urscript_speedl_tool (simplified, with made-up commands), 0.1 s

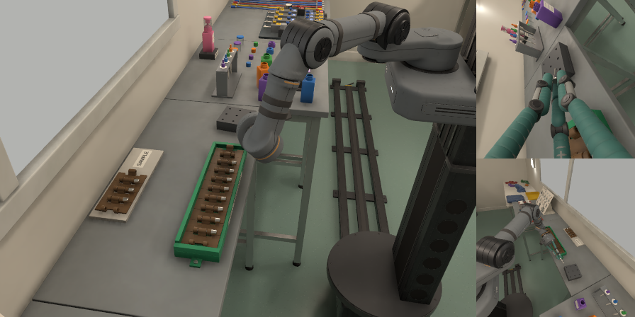R 37 637 1053, -8 38 92, 95 32 -5, 10. Base. Camera 721, 0 59 81, 100 0 0

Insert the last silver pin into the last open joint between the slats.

speedl(in_tool([-0.056, 0.022, -0.095, 1.22, 0.12, -0.16]), a=5)
rq_move(254)
set_base([0.000, 0.000, 0.00])
